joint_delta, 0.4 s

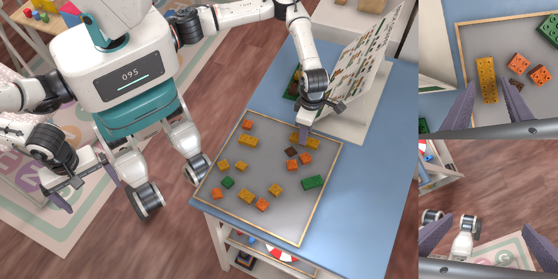R joints -25 135 41 117 129 -79 48, 370 -241 990, 0 0 -100, 0 -100 0, 128. L joints 102 71 -108 97 -87 82 -122, 446 419 816, 0 0 -100, 54 -84 0, 46. Torso joints 270. Camera 932 -99 1829, -53 20 -82, 50 86 -11

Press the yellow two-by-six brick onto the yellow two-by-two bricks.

L479499495498490475502500
